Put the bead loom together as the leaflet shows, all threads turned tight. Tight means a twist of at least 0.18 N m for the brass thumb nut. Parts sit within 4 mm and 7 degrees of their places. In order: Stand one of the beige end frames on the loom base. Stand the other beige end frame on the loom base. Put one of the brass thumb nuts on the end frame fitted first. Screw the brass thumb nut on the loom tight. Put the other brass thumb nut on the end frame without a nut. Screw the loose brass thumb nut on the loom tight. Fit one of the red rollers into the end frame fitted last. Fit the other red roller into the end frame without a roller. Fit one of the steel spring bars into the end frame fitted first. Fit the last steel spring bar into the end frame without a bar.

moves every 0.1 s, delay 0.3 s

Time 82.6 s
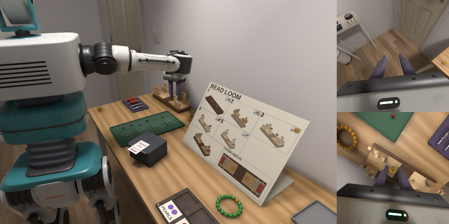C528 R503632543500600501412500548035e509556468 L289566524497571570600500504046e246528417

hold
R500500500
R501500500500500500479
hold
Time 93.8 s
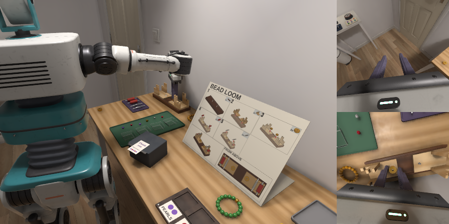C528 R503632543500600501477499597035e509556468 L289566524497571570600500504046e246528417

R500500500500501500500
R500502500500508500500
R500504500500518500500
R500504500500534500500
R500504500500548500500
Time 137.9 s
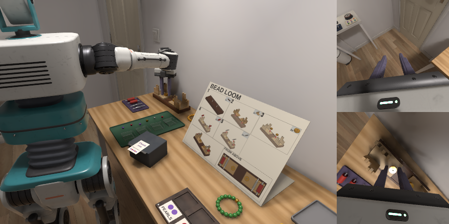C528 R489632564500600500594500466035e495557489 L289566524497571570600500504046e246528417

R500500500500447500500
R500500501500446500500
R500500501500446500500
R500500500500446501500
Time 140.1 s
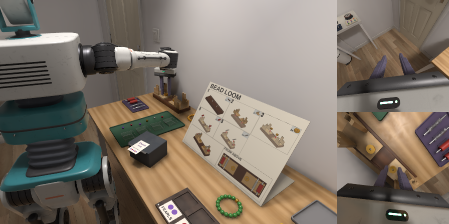C528 R489632564500600500406500534035e495556489 L289566524497571570600500504046e246528417

hold
R500500500500501500500
R500501500500508500500
R500501500500518500500
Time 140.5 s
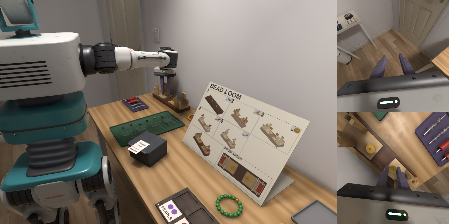C528 R489632564500600500406500534027e495556489 L289566524497571570600500504046e246528417

R500501500500534500500
R500501500500547500500
R500501500500553500500e500498501
R500501500500554500500
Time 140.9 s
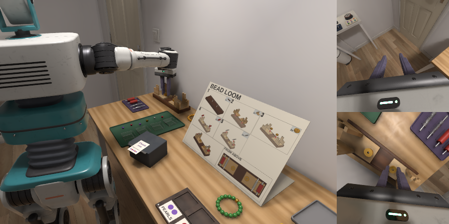C528 R489632564500600500415500552027e495556489 L289566524497571570600500504046e246528417

R500501500500554500500
R500501500500554500500
R500501500500554500500
R500501500500555500500
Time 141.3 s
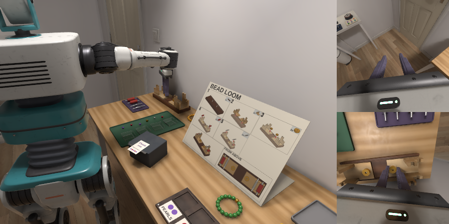C528 R489632564500600500488500599027e495556489 L289566524497571570600500504046e246528417

R500501500500555500500
R500501500500554500500
R500501500500554500500
R500501500500554500500
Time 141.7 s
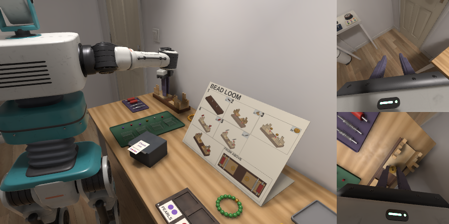C528 R489632564500600500557500582027e495556489 L289566524497571570600500504046e246528417

R500501500500554500500
R500501500500552500500
R500501500500538500500
R500501500500522500500
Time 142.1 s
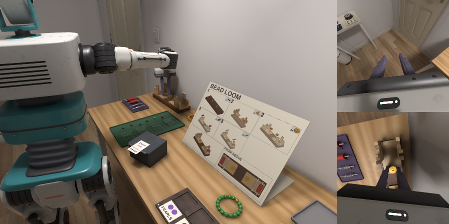C528 R489632564500600500599500515027e495557489 L289566524497571570600500504046e246528417

R500501500500510500500
hold
hold
R500501500500499500510
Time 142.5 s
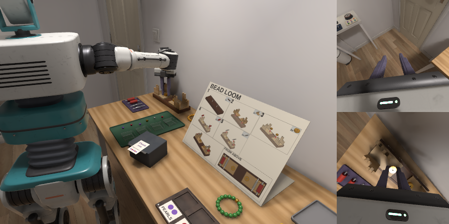C528 R489632564500600500594500466027e495557489 L289566524497571570600500504046e246528417

R500501500500499500508
hold
R500501500500500500500
R500500500500499500500
R500499500500492500500
R500498501500482500500
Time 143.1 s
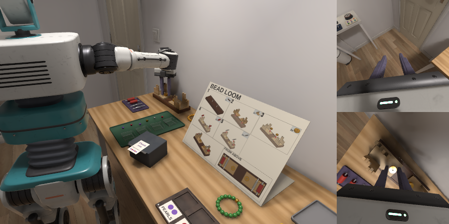C528 R489632564500600500594500466037e495557489 L289566524497571570600500504046e246528417

R500499501500466500500
R500500500500453500500
R500500500500447500500
R500499500500446500500
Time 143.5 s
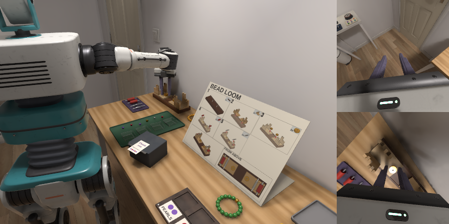C528 R489632564500600500598500478037e495557489 L289566524497571570600500504046e246528417

R500500500500446500500
R500500500500446500500
R500500500500446501500
R500500500499445501500
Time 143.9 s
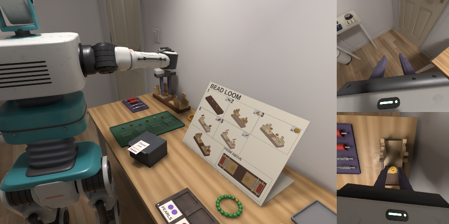C528 R489632564501600500585499552035e495557489 L289566524497571570600500504046e246528417

R500500500500445500500
R500500500500446500500
R501500499500446500500
R500500500500446500500
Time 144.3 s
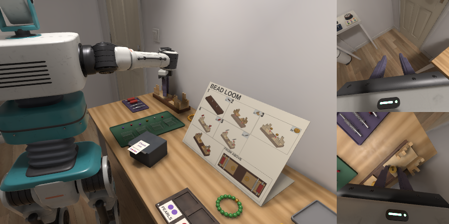C528 R489632564500600500509500600035e495556489 L289566524497571570600500504046e246528417

R500500500500446500500
R499500500500448500500
R500500500500462500500
R500500500500479500500
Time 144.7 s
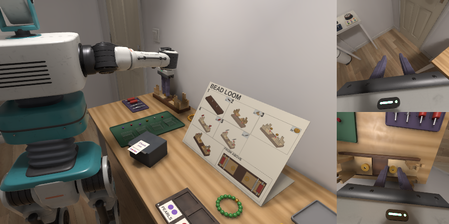C528 R490632564500600500442500581035e495556489 L289566524497571570600500504046e246528417

R500500500500491500500
hold
hold
R500500500500500500479
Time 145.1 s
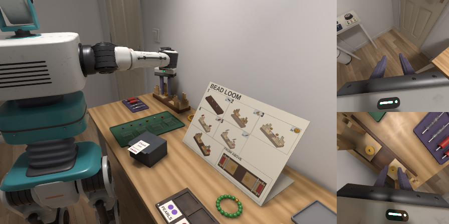C528 R489632564500600500407500536035e495556489 L289566524497571570600500504046e246528417

hold
hold
hold
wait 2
R500500500500502500500
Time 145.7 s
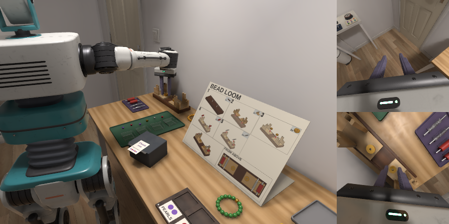C528 R489632564500600500406500534034e495556489 L289566524497571570600500504046e246528417

R500501500500508500500
R500501500500518500500
R500501500500534500500
R500501500500547500500
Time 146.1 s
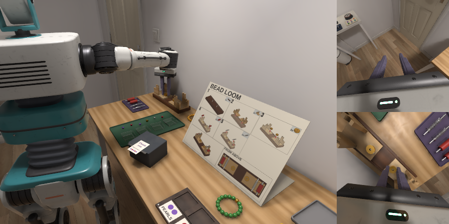C528 R489632564500600500407500537027e495556489 L289566524497571570600500504046e246528417

R500501500500552500500e500498502
R500501500500554500500
R500501500500555500500
R500501500500554500500
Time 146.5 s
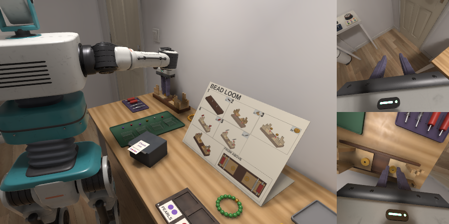C528 R489632564500600500441500581027e495556489 L289566524497571570600500504046e246528417

R500501500500554500500
R500501500500554500500
R500501500500554500500
R500501500500555500500
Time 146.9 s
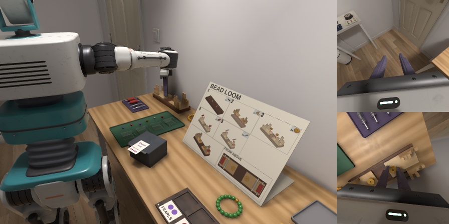C528 R489632564500600500519500598027e495556489 L289566524497571570600500504046e246528417

R500501500500555500500
R500501500500554500500
R500501500500554500500
R500501500500552500500
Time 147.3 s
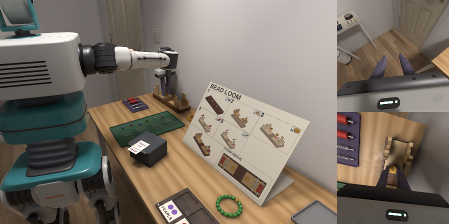C528 R489632564500600500585500553027e495556489 L289566524497571570600500504046e246528417

R500501500500538500500
R500501500500522500500
R500501500500509500500
hold
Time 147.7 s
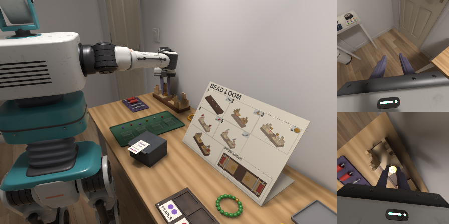C528 R489632564500600500598500478027e495557489 L289566524497571570600500504046e246528417

R500501500500500500500
hold
R500501500500500500510
R500501500500500500508
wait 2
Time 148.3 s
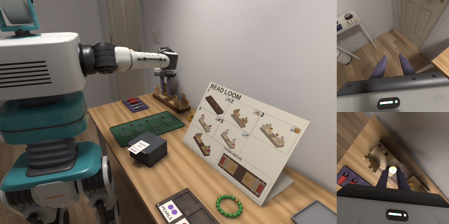C528 R489632564500600500594500466027e495557489 L289566524497571570600500504046e246528417

R500499500500498500500
R500499500500492500500
R500499500500482500500
R500499500500466500500
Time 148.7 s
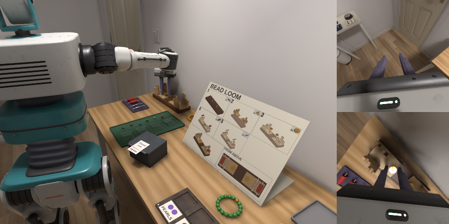C528 R489632564500600500594500465035e495557489 L289566524497571570600500504046e246528417

R500499500500453500500
R500500501500447500500
R500500500500445500500
R500500500500445500500
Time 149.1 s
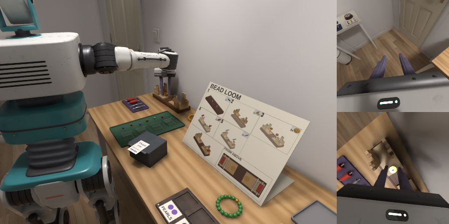C528 R489632564500600500600500494035e495557489 L289566524497571570600500504046e246528417

R500500500500446500500
R500500500499446500500
R500500500499446500500
R500500500500452501500
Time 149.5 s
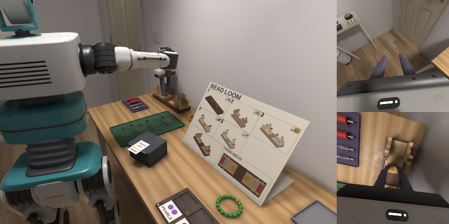C528 R489632564500600500572499569035e495557489 L289566524497571570600500504046e246528417

R500500500500461500500
R500500500500478500500
R500500500500493500500
R500500500500499500500
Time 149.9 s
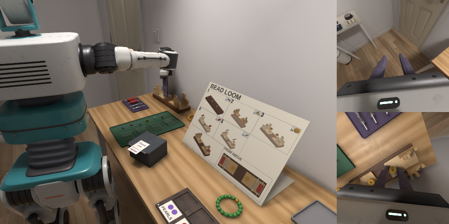C528 R489632564500600500503500600035e495556489 L289566524497571570600500504046e246528417

R500500500500500500479
hold
hold
hold
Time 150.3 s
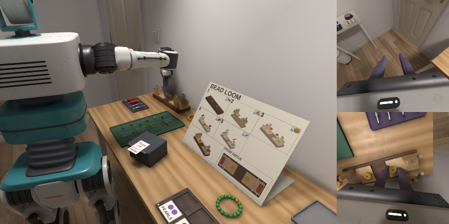C528 R489632564500600500483500598035e495556489 L289566524497571570600500504046e246528417

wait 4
R500501500500501500500
R500503500500508500500
R500504500500518500500
R500505500500534500500
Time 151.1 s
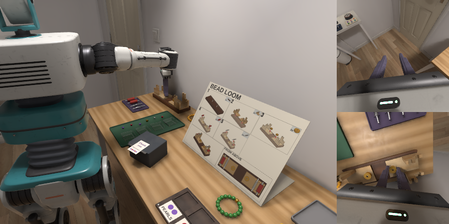C528 R489632564500600500483500598027e495556489 L289566524497571570600500504046e246528417

R500505500500548500500
R500505500500554500500
R500505500500555500500
R500505500500555500500
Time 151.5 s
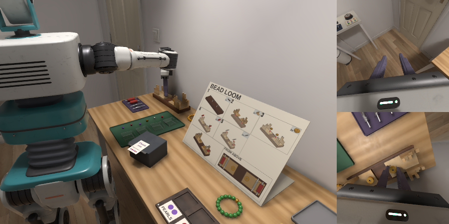C528 R489632564500600500511500599027e495556489 L289566523497571571600500504046e246528417

R500505500500553500500e501498499
R500505500500540500500
R500505499500526500500
R500504499499513500500
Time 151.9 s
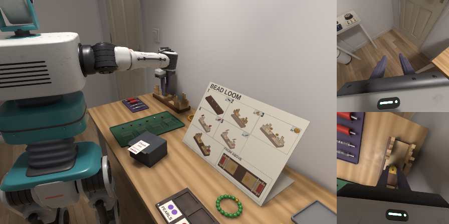C528 R489632564500600500580500560027e495557489 L289566523497571571600500504046e246528417

R500504499499505500500
hold
hold
R500502499
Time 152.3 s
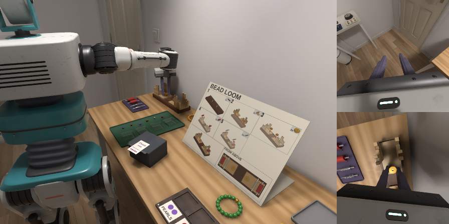C528 R489632564500600501597500522026e495556489 L289566523497571571600500504046e246528417

R500500499500500500510
hold
R500499499
hold
hold
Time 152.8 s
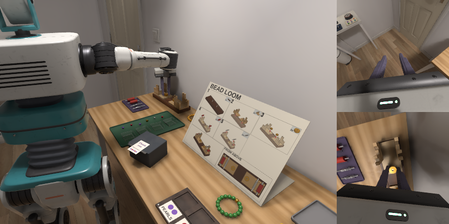C528 R489632564500600500598500521026e495556489 L289566524497571570600500504046e246528417

R500500500
hold
R500496500
R500492500
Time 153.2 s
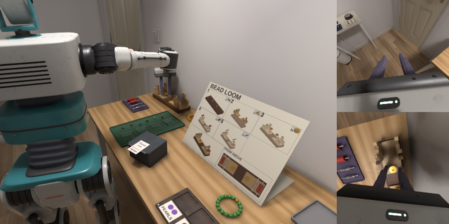C528 R489632564500600500598500521036e495556489 L289566524497571570600500504046e246528417

R500487500
R500484500
R500486500
R500490500
R500495500
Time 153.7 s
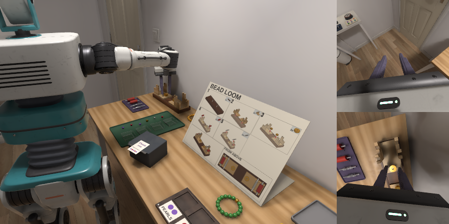C528 R489629564500600500598500521036e496555489 L289566524497571570600500504046e246528417

hold
hold
R495499497500502500500
R489498492501505500497
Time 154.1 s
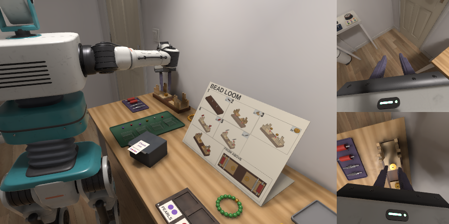C528 R489624564500600500598500521036e496554489 L289566524497571570600500504046e246528417

R481496485503508500500
R472495479504511501500
R464493472505515501500
R459492468506517501500
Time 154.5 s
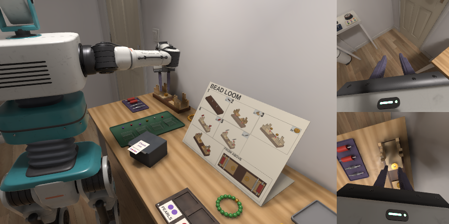C528 R487624562501600501598499518036e498553487 L289566524497571570600500504046e246528417

R457492467506517500500
R457492468505518500497
R456491471505518500500
R454490474506518499500
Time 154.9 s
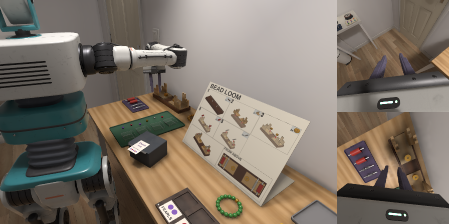C528 R472621550501600510600499497033e505551477 L289566524497571570600500504046e246528417

R453488481506518498500
R453486490505518498500
R456485505505518498500
R462486519505518497500e460510543
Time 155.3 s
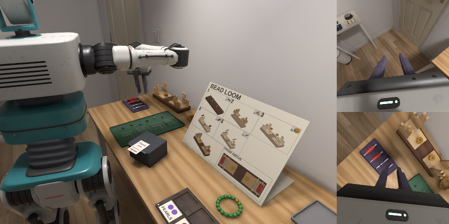C528 R453617537506598518595499470030e506551476 L289566524497571570600500504046e246528417

R470492531505518497500
R478500539505518496500e459501533
R488513541505518496500e465499525
R496524538505517496500e470503518
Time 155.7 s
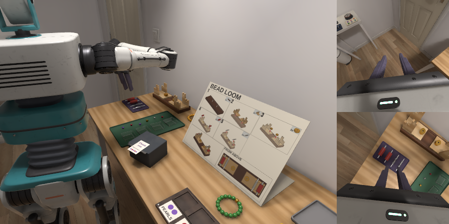C528 R434610538516596523584500445030e492556493 L289566524497571570600500504046e246528417

R501532529504515496500e475512511
R504533519504513496500e482515505
R505528511503509497500
R505519506502505499500
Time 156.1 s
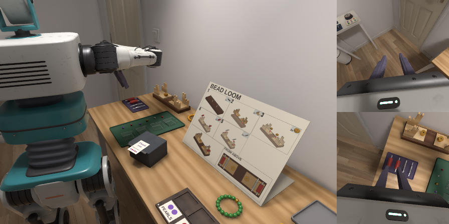C528 R428615555528593524566499425030e475557505 L289566524497571570600500504046e246528417

R503509502501502500500
R501503500
hold
hold
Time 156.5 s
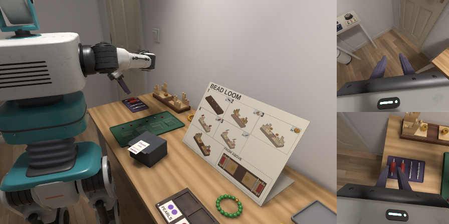C528 R429626561536591522554499416030e468562506 L289566524497571570600500504046e246528417

R502504501
R503509501
R506515502
R508520504
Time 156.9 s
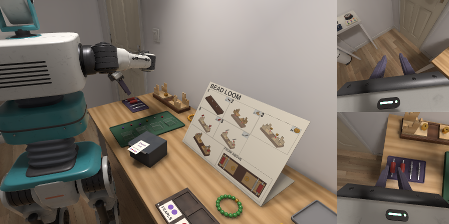C528 R429627561536591523553500415030e469563506 L289566524497571570600500504046e246528417

R508520505
R507518504
R505512503
R503507502
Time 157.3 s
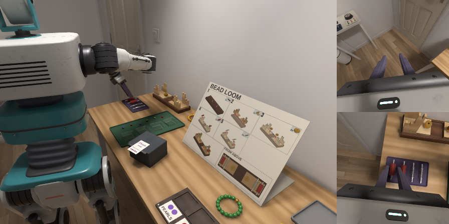C528 R432634562536591522553500415030e469565505 L289566524497571570600500504046e246528417

hold
hold
R500500500501500500479
R500500500
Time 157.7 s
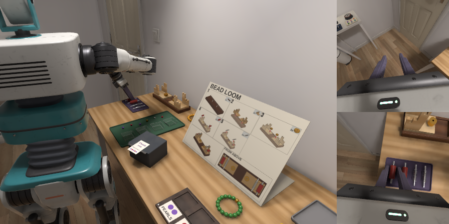C528 R434639564536591522553500415030e470567504 L289566524497571570600500504046e246528417

hold
hold
hold
hold
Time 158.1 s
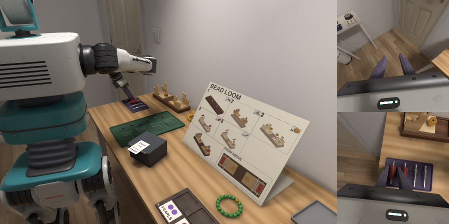C528 R434639564536590523553501415030e470567504 L289566524497571570600500504046e246528417

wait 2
R500496500
R501492500
R505485502500500499500
R510479505501500498500
